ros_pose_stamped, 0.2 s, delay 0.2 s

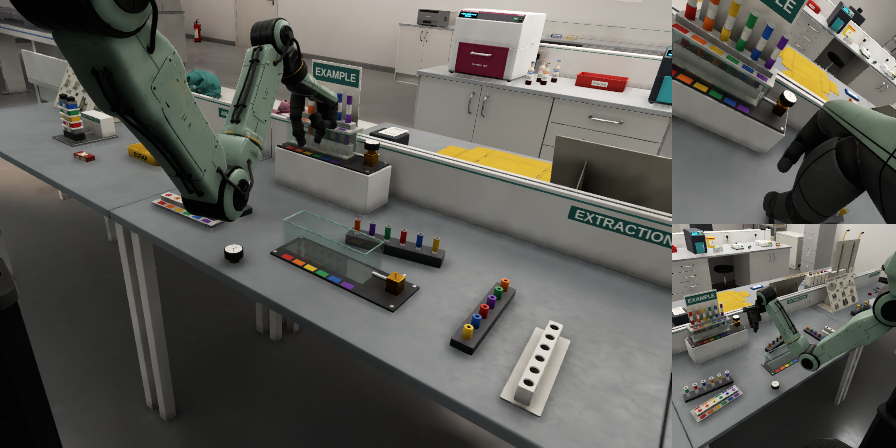R 616 267 251, 0 1 -100, 100 -2 0, 15, tips 20 30 149, 21 78 150, 8 52 89, -13 48 80. Base. Camera -93 -591 587, 61 65 -45, 74 -66 5
pose: {position: {x: 0.6164, y: 0.2669, z: 0.2515}, orientation: {x: -0.715, y: -0.699, z: -0.002, w: 0.003}}
gripper: {position: 0.0155}
thumb: {thumb_x: 0.0198, thumb_y: 0.0305, thumb_z: 0.1486}
index: {index_x: 0.0206, index_y: 0.0778, index_z: 0.1500}
middle: {middle_x: 0.0079, middle_y: 0.0523, middle_z: 0.0893}
ring: {ring_x: -0.0134, ring_y: 0.0481, ring_z: 0.0798}
base: {forward: 0.0000, left: 0.0000, turn_left: 0.000}

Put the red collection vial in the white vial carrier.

pose: {position: {x: 0.6574, y: 0.1799, z: 0.2247}, orientation: {x: -0.720, y: -0.694, z: -0.003, w: 0.000}}
gripper: {position: 0.0130}
thumb: {thumb_x: 0.0193, thumb_y: 0.0320, thumb_z: 0.1483}
index: {index_x: 0.0206, index_y: 0.0753, index_z: 0.1491}
middle: {middle_x: 0.0079, middle_y: 0.0523, middle_z: 0.0903}
ring: {ring_x: -0.0135, ring_y: 0.0482, ring_z: 0.0803}
base: {forward: 0.0003, left: 0.0000, turn_left: 0.000}
